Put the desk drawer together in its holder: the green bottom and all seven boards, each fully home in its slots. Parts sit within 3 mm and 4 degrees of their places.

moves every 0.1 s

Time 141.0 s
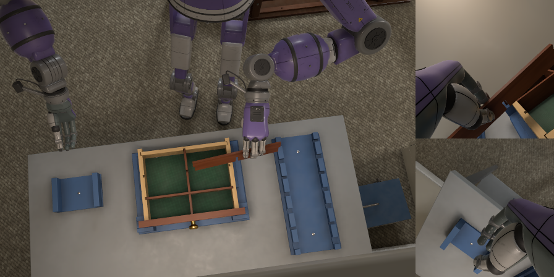C577 R397770304512521403488597519016t515531625i522562625m504562625r488563622e375701406 L524759298499585447503553585000t516459624i521442627m503446625r487449621e597731370

L448506485503506500500e458524475
L448506485506505500500e456519475
L453506486508505500500e459513477
L458506488508505500500e464508478
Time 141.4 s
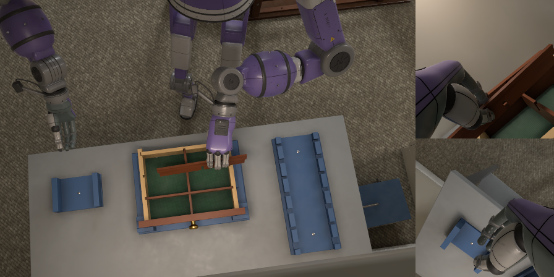C577 R397770304512520403488597519016t515531625i522562625m504562625r488563622e375701406 L502761292496589454510546588000t516459624i521441627m503446625r487449621e578739359

L472504491506504500500
L484501495504502500500
L493500498502501500500
hold
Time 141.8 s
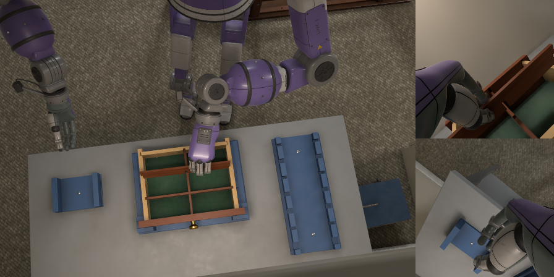C577 R397770304512520403488597519016t515531625i522562625m504562625r488563622e375701406 L493763289495592460513540591000t516459624i521441627m503446625r487449621e570741354

L500500500
hold
L500501500
L500503500
L500505500499500501500
L500506501498500501500
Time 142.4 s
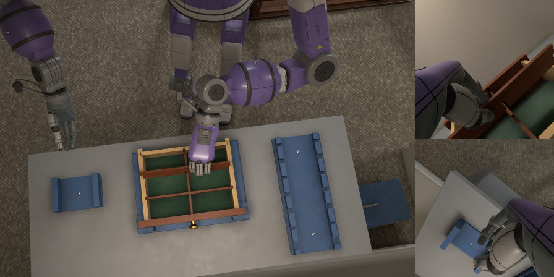C577 R397770304512520403488597519016t515531625i522562625m504562625r488563622e375701406 L493764289494591460513540590000t516459624i521441627m503446625r487449621e571741354

L501505501
L502504500
L502503500
L502503500
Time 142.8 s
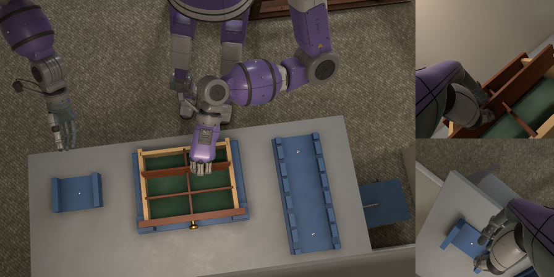C577 R397770304512520403488597519016t515531625i522562625m504562625r488563622e375701406 L493766289494591459513542590000t516459624i521441627m503446625r487449621e571741355

L501504500
L500503500
L499502500500499499500
L499502500
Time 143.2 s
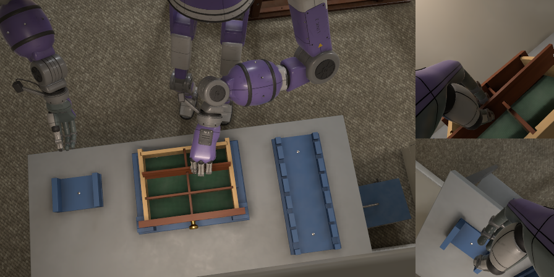C577 R397770304512520403488597519016t515531625i522562625m504562625r488563622e375701406 L493767289495591459513542590000t516459624i521441627m503446625r487449621e571742356

L499501500500500499500
L499500500
L499500500
L499501500501500499500
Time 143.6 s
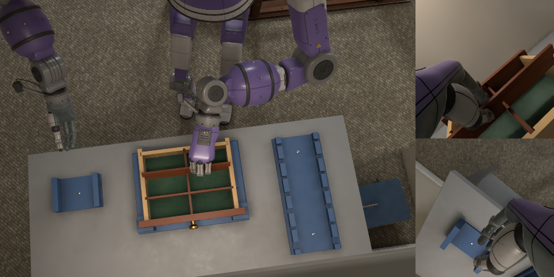C577 R397770304512520403488597519016t515531625i522562625m504562625r488563622e375701406 L493767289496591459513541590000t516459624i521441627m503446625r487449621e570742356

L500502500
L500502500500500499500
L500502500500500499500
L500501500500500499500
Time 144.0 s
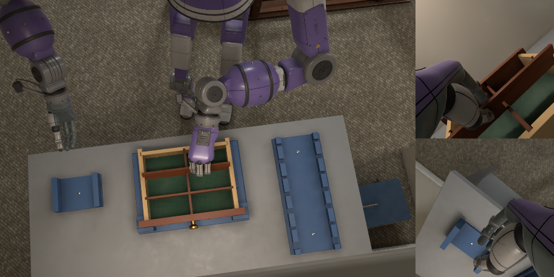C577 R397770304512520403488597519016t515531625i522562625m504562625r488563622e375701406 L493768289497591460514540590000t516459624i521441627m503446625r487449621e570742356

hold
hold
L500502500
L500505500501500500500
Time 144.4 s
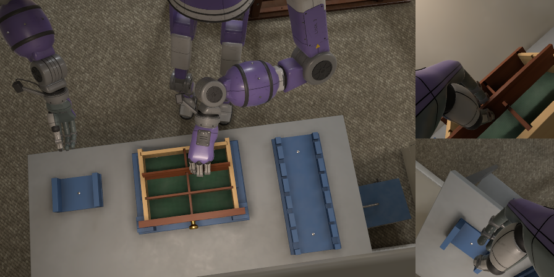C577 R397770304512520403488597519016t515531625i522562625m504562625r488563622e375701406 L493769289497591459514541590000t516459624i521441627m503446625r487449621e570742356

L500505500
L500503500
L500502501
L500502502
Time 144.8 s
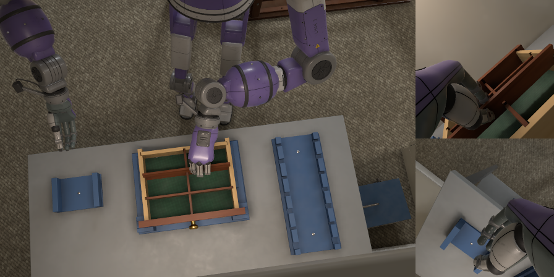C577 R397770304512520403488597519016t515531625i522562625m504562625r488563622e375701406 L493770289497592460514540591000t516459624i521441627m503446625r487449621e570742356

L500501502502500500500
L500501501504500500500
L500500499506500501500
L500501499508500501500
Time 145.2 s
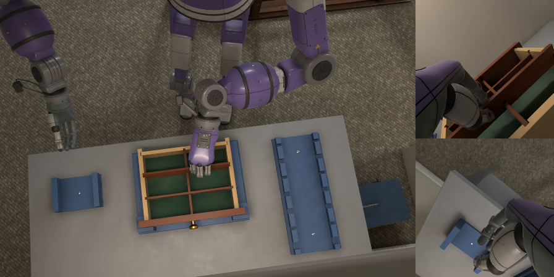C577 R397770304512520403488597519016t515531625i522562625m504562625r488563622e375701406 L493771290497594465514535593000t516458624i521441627m503445625r487449621e569742355

L500501498509500500500
L500500498508500500500e499494490
L500500498505500500500
L500500498503500499500
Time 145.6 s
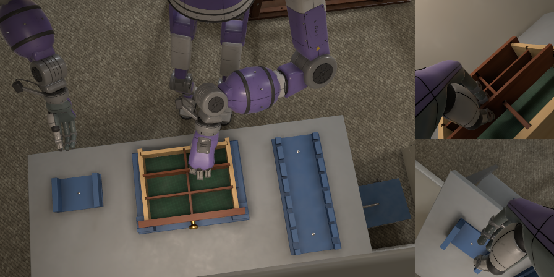C577 R397770304512520403488597519016t515531625i522562625m504562625r488563622e375701406 L493771289497597476514524596000t516458624i521441627m503445625r487449621e569740352

L500501499
hold
L500501500
L500501501501500500500
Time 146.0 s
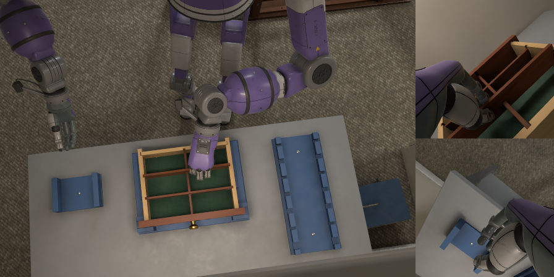C577 R397770304512520403488597519016t515531625i522562625m504562625r488563622e375701406 L493772289497597477514523596000t516458624i521441627m503445625r487449621e568740351

L500501501502500501500
L500500500503500501500
L500500500503500500500
L499500499503500500500
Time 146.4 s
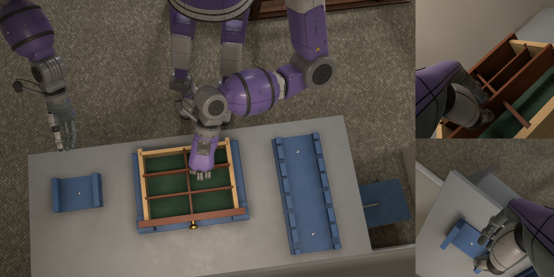C577 R397770304512520403488597519016t515531625i522562625m504562625r488563622e375701406 L493772289497598481514519597000t516458624i521441627m503445625r487449621e568740351

L500500499503500501500
L501500499502500501500
L501501499502500501500
L500502499501500502500
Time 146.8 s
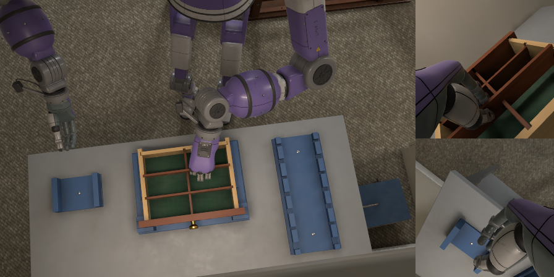C577 R397770304512520403488597519016t515531625i522562625m504562625r488563622e375701406 L493772289495599485514516598000t516458624i521441627m503445625r487449621e568739350

hold
L501501500
hold
hold
L500501500
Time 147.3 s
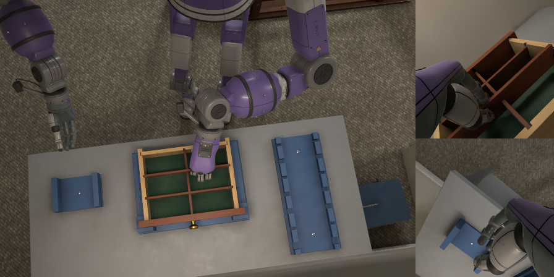C577 R397770304512520403488597519016t515531625i522562625m504562625r488563622e375701406 L493773289494599485513516598000t516458624i521441627m503445625r487449621e568739351

L500503500
L500506500499500500500
L500508501
L500507501
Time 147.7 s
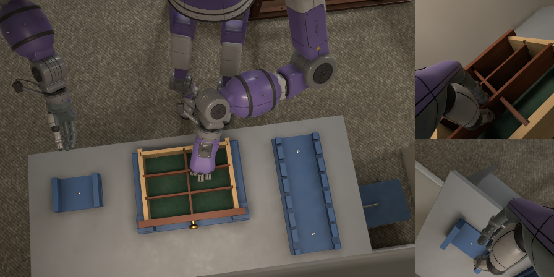C577 R397770304512520403488597519016t515531625i522562625m504562625r488563622e375701406 L493775289494599484513517598000t516458624i521441627m503445625r487449621e569740352

L499506500
L499504500
L500502500499500500500
hold
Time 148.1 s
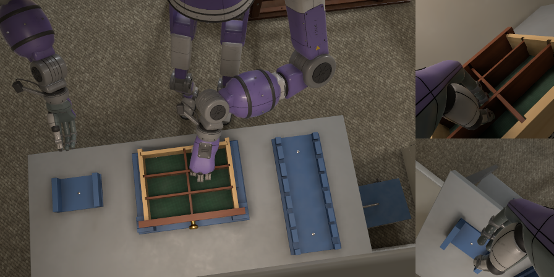C577 R397770304512520403488597519016t515531625i522562625m504562625r488563622e375701406 L493777289494598483513517598000t516458624i521441627m503445625r487449621e568741353

hold
Lt501486494i500508498m500504498r500502499
Lt500495498i500503499m500501499r500501500
Lt500501500i500499500m500499500r500499500
L500500500t499501500r500498500
Lt499502500i500498500m500498500r500498500
Lt499502500i500498500m500497500r500497500
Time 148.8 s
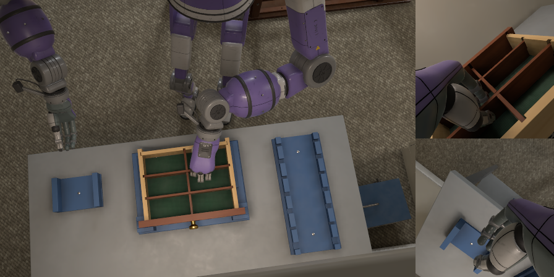C577 R397770304512520403488597519016t515531625i522562625m504562625r488563622e375701406 L493777289494598483513518598005t517461624i522439628m503443625r487447621e568741353

L500497500t499506500i499494499m500494500r500493500
L500492500t499511500i499492498m500490500r500489500
L501482500t499510500m501492500r501491500
L503473500i500497499r500492500
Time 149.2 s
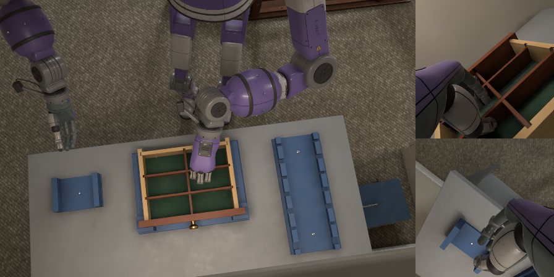C577 R397770304512520403488597519016t515531625i522562625m504562625r488563622e375701406 L493771289494598483513518598024t515472624i521431626m504434625r488436621e569740352

L510471498498499500500t500503500i500501500r500495500
L521472497496498500500e517489496
L534478495494496500500e529488503
L544486494492495500500e536488512
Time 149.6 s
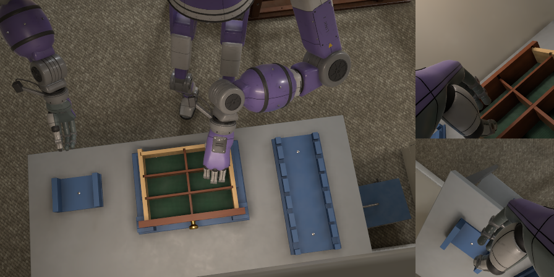C577 R397770304512520403488597519016t515531625i522562625m504562625r488563622e375701406 L505760287495597475509525596025t515473624i521433626m504433625r487432621e576736351

L551491494491495500500e541486518
L552493493491494500500e541483521
L553494493492494499500e539480521
L553495492493494499500e537477520
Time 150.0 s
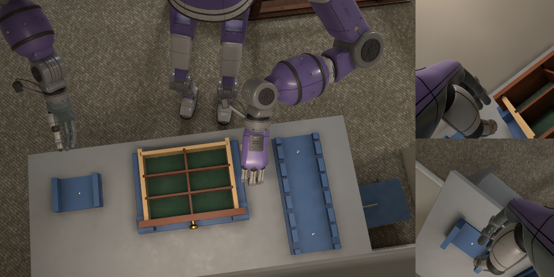C577 R397770304512520403488597519016t515531625i522562625m504562625r488563622e375701406 L528757284498593463501537593025t515473624i521433626m504433625r487432621e594728360

L551498492496494499500e533475517
L552499492499494499500e530471515
L552500492501494498500e527469513
L552501491501494498500
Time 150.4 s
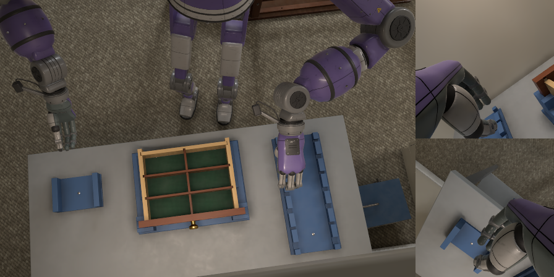C577 R397770304512520403488597519016t515531625i522562625m504562625r488563622e375701406 L551756281504592461494539592025t515473624i521433626m504433625r487432621e608716367

L549501492502495498500
L544500493502495499500
L532500494501496499500
L519501497
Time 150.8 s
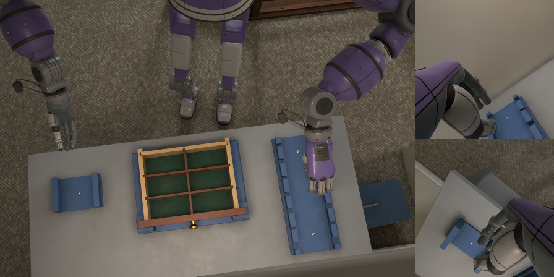C577 R397770304512520403488597519016t515531625i522562625m504562625r488563622e375701406 L568757278507593464489537592025t515473624i521433626m504433625r487432621e614705370

L509500498500499499500
hold
hold
hold
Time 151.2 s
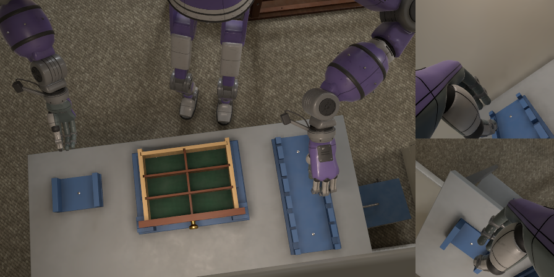C577 R397770304512520403488597519016t515531625i522562625m504562625r488563622e375701406 L570757278508593464488537592025t515473624i521433626m504433625r487432621e615704371

hold
hold
hold
hold
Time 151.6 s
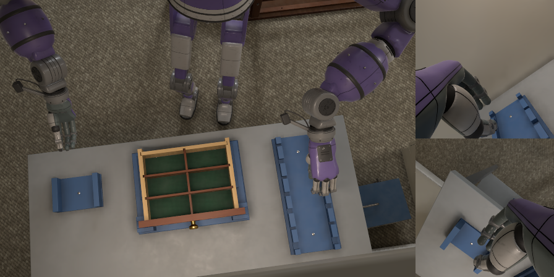C577 R397770304512520403488597519016t515531625i522562625m504562625r488563622e375701406 L570757278508593464488537592025t515473624i521433626m504433625r487432621e615704371

hold
hold
hold
hold
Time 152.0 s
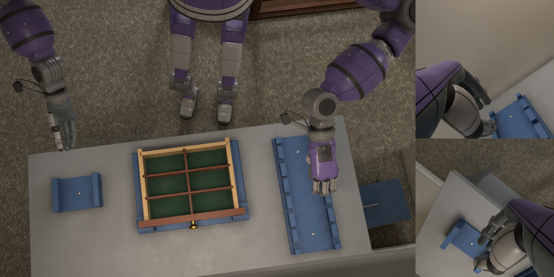C577 R397770304512520403488597519016t515531625i522562625m504562625r488563622e375701406 L570757278508593464488537592025t515473624i521433626m504433625r487432621e615704371

done
